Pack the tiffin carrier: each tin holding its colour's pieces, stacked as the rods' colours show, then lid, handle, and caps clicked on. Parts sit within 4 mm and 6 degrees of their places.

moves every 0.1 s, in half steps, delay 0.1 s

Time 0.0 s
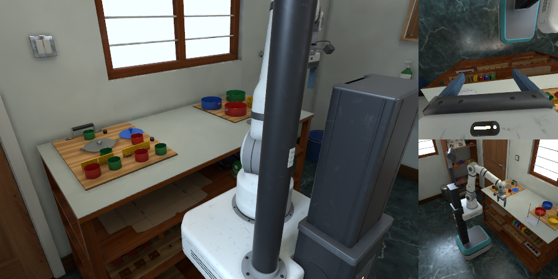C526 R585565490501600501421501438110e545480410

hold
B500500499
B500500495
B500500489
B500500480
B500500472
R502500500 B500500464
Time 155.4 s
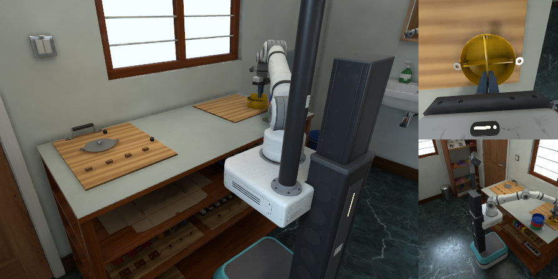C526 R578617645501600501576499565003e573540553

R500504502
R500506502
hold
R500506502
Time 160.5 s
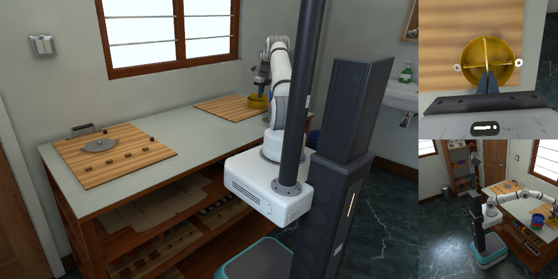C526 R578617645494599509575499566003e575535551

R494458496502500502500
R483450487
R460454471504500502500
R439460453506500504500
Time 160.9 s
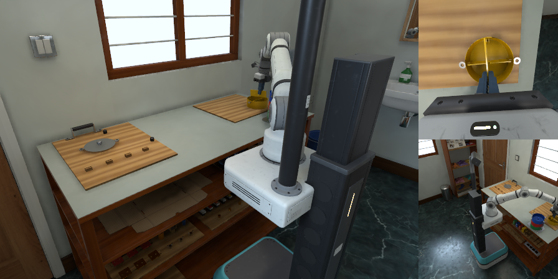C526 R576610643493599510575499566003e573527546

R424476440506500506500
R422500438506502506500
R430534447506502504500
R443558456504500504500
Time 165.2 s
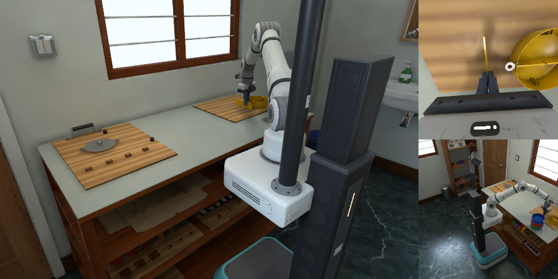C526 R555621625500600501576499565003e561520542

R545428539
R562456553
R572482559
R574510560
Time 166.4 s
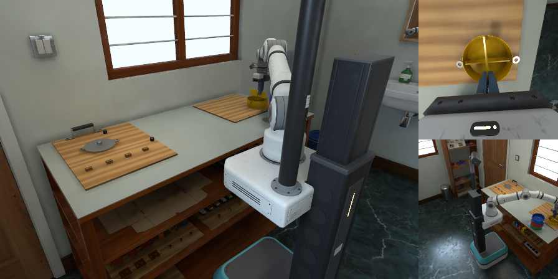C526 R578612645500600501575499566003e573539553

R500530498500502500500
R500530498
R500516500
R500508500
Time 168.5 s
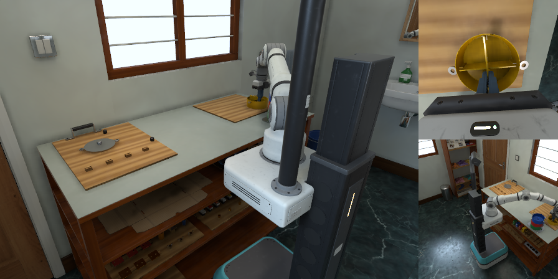C526 R578623645500600501575499566003e573543554

R500522498
R500518500
R500510500
R500504500
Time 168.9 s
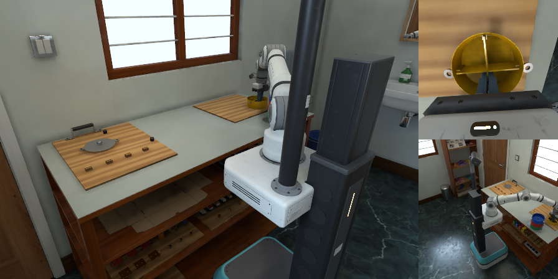C526 R578627645500600501575499566003e573544555

hold
hold
R500504500500500500511
hold
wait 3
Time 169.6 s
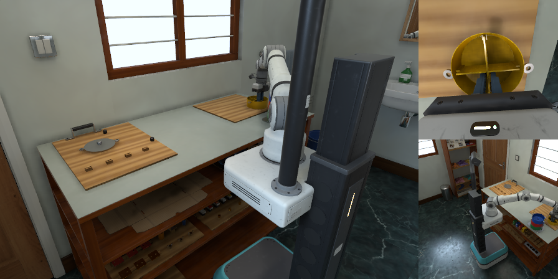C526 R578628645500600501575499566014e573545555

hold
R500488500
R500470500
R500454500
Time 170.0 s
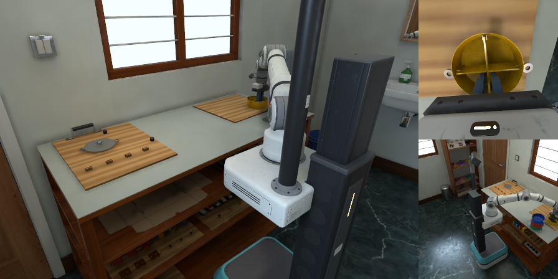C526 R578625645500600501575499566014e573544554

R500446498500496500500
R500454494500484500500
R501472486500468500500
R500486478500450500500
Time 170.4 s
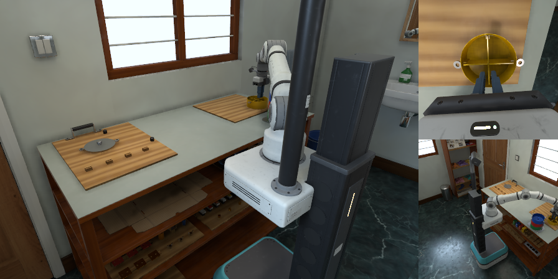C526 R578617644500600501570499572014e573540553

R500494474498438500500
R500494472498430500500
R500498472500428500500
R500500472500430500500
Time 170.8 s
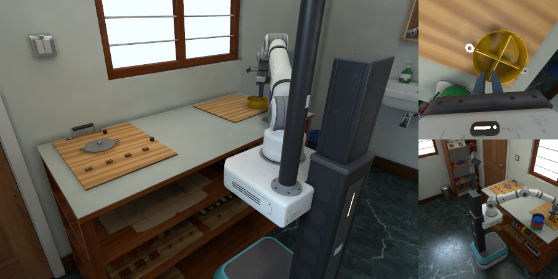C526 R578615639500600501530499595014e573532550

R500502474500436500500
R500504478500448500500
R499506484500462500500
R501504490500478500500
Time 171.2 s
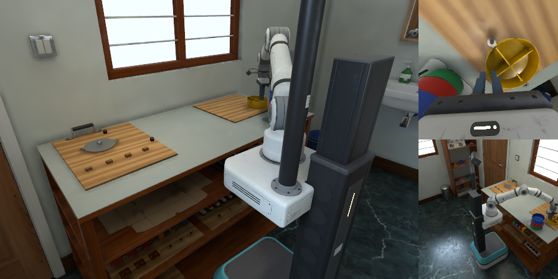C526 R578616633500600501488499599014e573526546

R500504496
R500500500500498500500
R500500500
hold
R500512500
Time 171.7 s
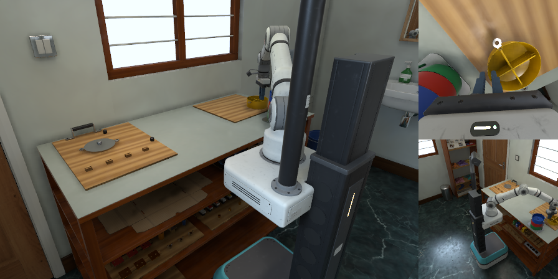C526 R578617633500600501481499598014e573525545

R500532500
R500544500500498500500
R500542500
R500528500
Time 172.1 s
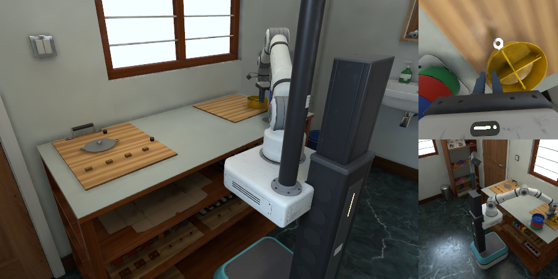C526 R578622633500600501481499598014e573527547

R500514500
hold
hold
R500500498500500500487
hold
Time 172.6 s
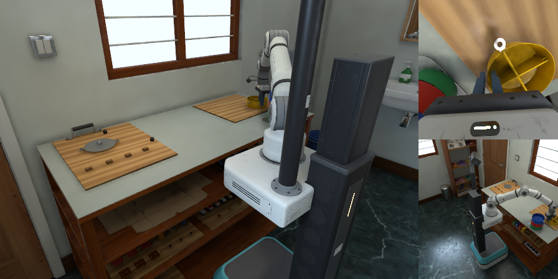C526 R578626633500600501480499598014e573529548

hold
hold
hold
hold
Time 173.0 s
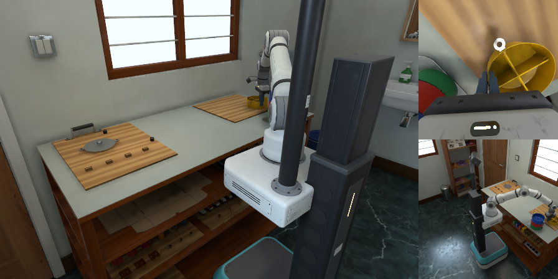C526 R578626633500600501480499598004e573529548

hold
hold
R502480500
R502458496
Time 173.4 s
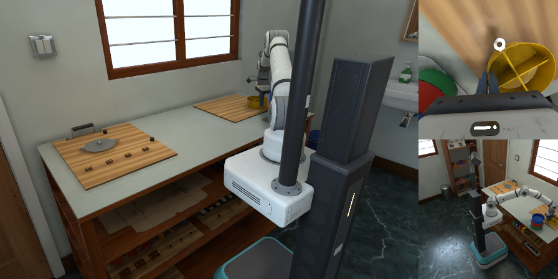C526 R578626633500600501480499598004e573529548

R507430486
R510410473502502500500
R517392459
R522386445
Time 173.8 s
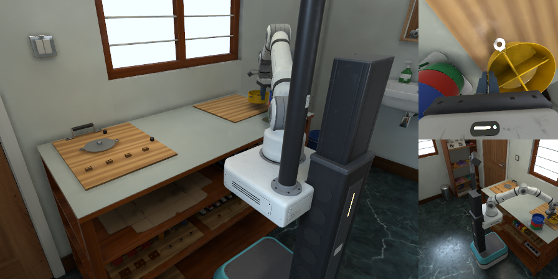C526 R580614630501600501481499598004e573521543

R527388432
R529392426500502500500
R532396420
R534400414500502500500
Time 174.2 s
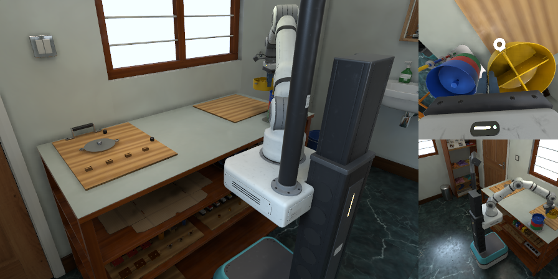C526 R585591616501600501482499598004e575504528

R537406408
R539414407500502502500
R539428407
R537444410500502500500
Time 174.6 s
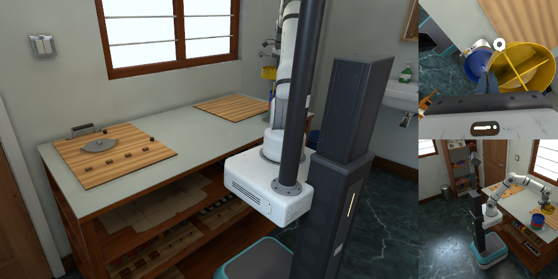C526 R594570595500600501483499599004e576488504

R530470424
R522496441500502500500
R515518465
R507526482
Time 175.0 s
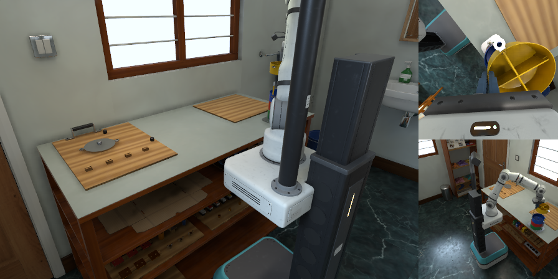C526 R599565581500600501484499599004e576484494

R502520494
hold
hold
hold
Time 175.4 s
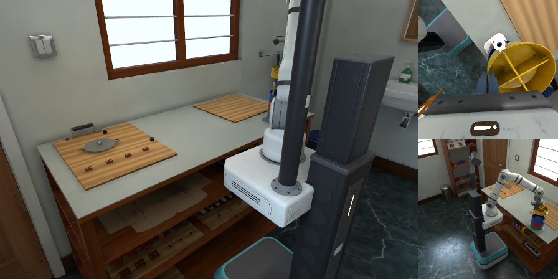C526 R600569579500600500484500599004e576484493

R500512502
R500526502504500500500
R500538500
R502540498
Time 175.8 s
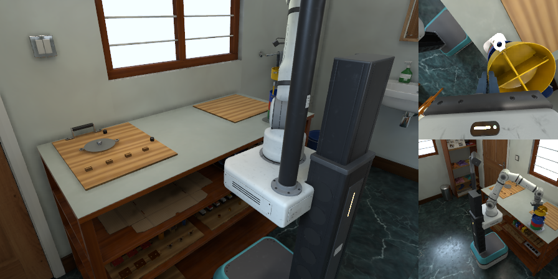C526 R600572579500600501484499599004e576484494

R502538498502500498500
R500532500
R498524500502500500500
R500518500
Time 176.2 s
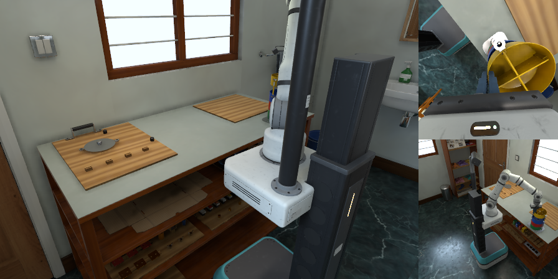C526 R600580579501600501485499599004e577485496

hold
R500500500
R500498500
hold
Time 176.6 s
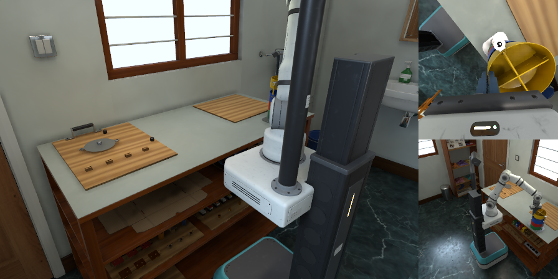C526 R600583579501600502485498599004e577485497

R500500500
R498512500
R498526500
R498528500
R500520500
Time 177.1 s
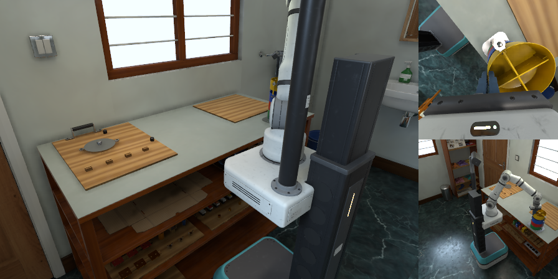C526 R600586579501600502485499599004e578486499

R500510500
hold
hold
hold
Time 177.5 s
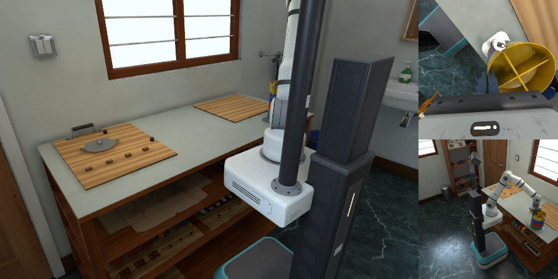C526 R600589579501600502485499599004e578486500

R500500500500500500510
R500500500500500500509
hold
hold
R500490498
